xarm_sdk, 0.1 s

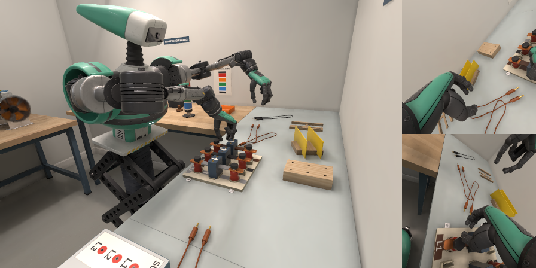R 367 137 870, -2 -5 -100, 51 86 -6, 19, tips 21 38 121, 23 72 125, 7 72 126, -10 40 66, -22 39 59. L 461 335 991, 0 0 -100, -94 34 0, 33, tips 15 -23 124, 24 -71 126, 6 -71 125, -10 -40 66, -21 -39 60. Base. Camera 701 -631 1216, -47 81 -36, 88 48 -6
right.set_servo_cartesian([366.8, 136.7, 870.1, -176.8, 0.8, 149.4])
right.set_gripper_position(167)
right.move_thumb(21.2, 37.6, 121.3)
right.move_index(23.3, 71.5, 125.1)
right.move_middle(6.6, 71.6, 125.7)
right.move_ring(-10.2, 40.3, 65.8)
right.move_little(-21.6, 38.7, 59.1)
left.set_servo_cartesian([460.8, 335.2, 991.4, 179.9, -0.2, -110.2])
left.set_gripper_position(295)
left.move_thumb(14.8, -22.6, 124.2)
left.move_index(23.8, -71.1, 125.7)
left.move_middle(6.2, -70.6, 125.4)
left.move_ring(-10.0, -39.9, 66.2)
left.move_little(-21.5, -38.7, 59.6)
base.move(0.0, 0.0, 0.0)

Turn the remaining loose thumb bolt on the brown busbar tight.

right.set_servo_cartesian([356.5, 122.8, 866.7, -176.6, 0.8, 149.8])
right.set_gripper_position(283)
right.move_thumb(8.0, 23.4, 123.8)
right.move_ring(-10.3, 40.0, 66.1)
right.move_little(-20.8, 38.9, 58.6)
left.set_servo_cartesian([461.0, 333.7, 991.8, 179.8, -0.1, -110.2])
left.set_gripper_position(296)
left.move_thumb(15.2, -22.4, 124.5)
left.move_index(24.2, -71.0, 125.6)
left.move_middle(6.2, -70.8, 125.4)
left.move_little(-20.9, -38.9, 59.4)
base.move(0.4, -0.3, -0.1)
